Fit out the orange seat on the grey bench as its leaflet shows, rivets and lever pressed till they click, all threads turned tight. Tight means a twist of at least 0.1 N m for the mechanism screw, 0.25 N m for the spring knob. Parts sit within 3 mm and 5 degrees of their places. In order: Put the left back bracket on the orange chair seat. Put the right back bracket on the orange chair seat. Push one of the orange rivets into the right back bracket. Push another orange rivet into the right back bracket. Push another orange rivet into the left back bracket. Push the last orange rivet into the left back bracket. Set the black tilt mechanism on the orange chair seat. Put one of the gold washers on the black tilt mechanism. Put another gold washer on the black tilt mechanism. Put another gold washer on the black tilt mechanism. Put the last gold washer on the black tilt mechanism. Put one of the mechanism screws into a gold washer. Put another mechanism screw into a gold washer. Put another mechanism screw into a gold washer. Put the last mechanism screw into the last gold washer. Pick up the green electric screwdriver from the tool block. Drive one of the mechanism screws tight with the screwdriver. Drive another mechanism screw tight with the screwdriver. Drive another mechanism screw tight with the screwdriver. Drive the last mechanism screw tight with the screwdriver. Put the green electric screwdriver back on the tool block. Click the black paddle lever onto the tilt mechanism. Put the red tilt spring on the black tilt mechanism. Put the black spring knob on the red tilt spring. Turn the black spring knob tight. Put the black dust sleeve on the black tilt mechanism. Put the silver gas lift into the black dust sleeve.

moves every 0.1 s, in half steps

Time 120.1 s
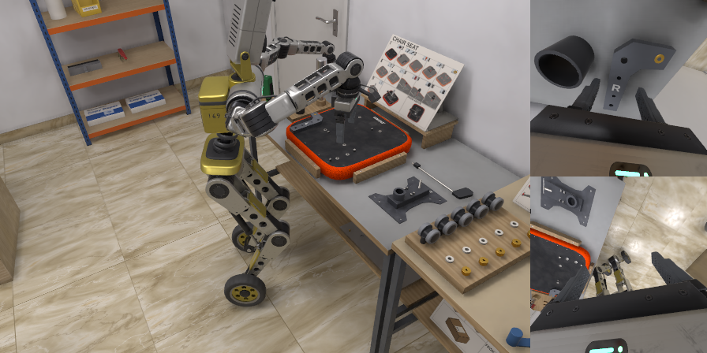C538 R545679533500600500458500409110e481649510 L571768791521597512450500587062e499696749

L510530501500500500479
L512536501
L510534503
L506520502
L502506501
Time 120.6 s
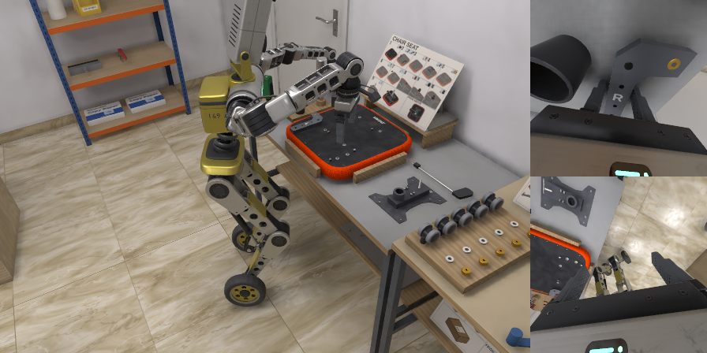C538 R545679533500600500458500409110e481649510 L573776791521597512450500587043e506701744

hold
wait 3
L502500501
hold
hold
hold
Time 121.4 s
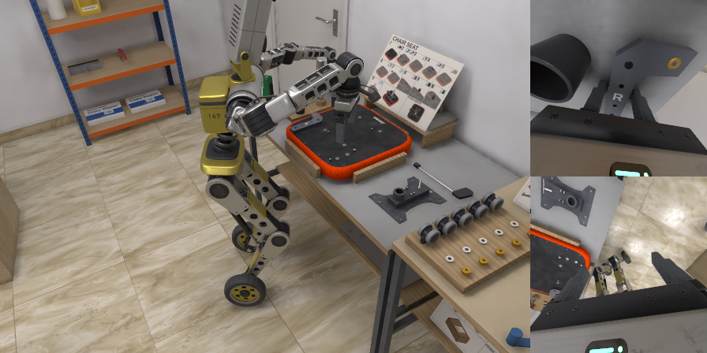C538 R545679533500600500458500409110e481649510 L574776791521597512450500587043e506701744

L500500500500500500460
L500500500500500500460
L500500500500500500461
hold
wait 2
L501476498
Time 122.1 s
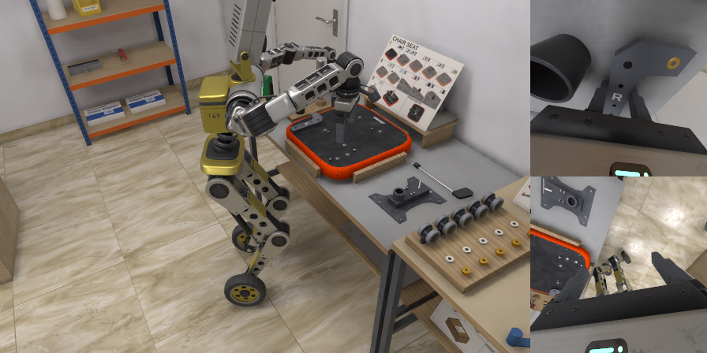C538 R545679533500600500458500409110e481649510 L574775791521597512450500587035e506701744

L499450496500504500500
L498426485500516500500
L499410468500528500500
L497402460498536499500
L496402455498540499500
